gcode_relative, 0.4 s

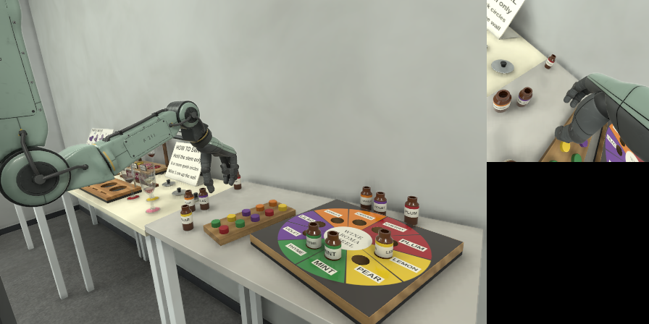R 502 -166 117, 0 -1 -100, 93 -37 0, 59, tips 19 17 149, 31 95 150, 8 95 150, -13 48 79. Base. Camera -243 -503 384, 92 31 -24, 30 -95 -8

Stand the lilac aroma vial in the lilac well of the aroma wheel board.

G91 G1 X41.7 Y73.1 Z-3.0 A0.1 B0.2 C6.9 S58.6
